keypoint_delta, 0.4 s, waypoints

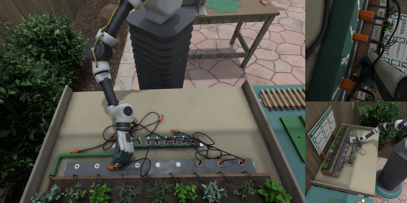R -187 707 164, -58 47 -67, 72 -8 -69, 9, tips 15 30 124, 15 64 125, 7 44 70, -10 40 63, -22 39 58. Base. Camera 758, -4 83 56, 100 4 0

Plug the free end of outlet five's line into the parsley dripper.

R503480497506498494494499505t500508500i501495500m500500505r500500503l501500501 B500500500
